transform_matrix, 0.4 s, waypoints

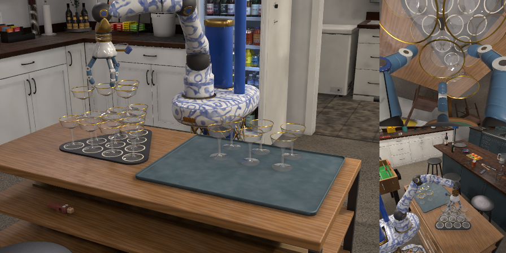R 533 -153 253, 0 -1 -100, 100 -2 0, 90, tips 0 -53 147, 46 26 147, -46 26 147. Base. Camera 1932 956 633, -84 -45 -31, -47 88 -2
matrix: 0.015 1.000 -0.003 0.533 1.000 -0.015 -0.013 -0.153 -0.013 -0.003 -1.000 0.253; gripper: 0.090; thumb: 0.000 -0.053 0.147; index: 0.046 0.026 0.147; middle: -0.046 0.026 0.147
base: 0.000 0.000 0.000

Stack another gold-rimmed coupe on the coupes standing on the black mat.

matrix: 0.015 1.000 0.019 0.486 1.000 -0.015 -0.010 0.002 -0.010 0.019 -1.000 0.258; index: 0.047 0.026 0.147
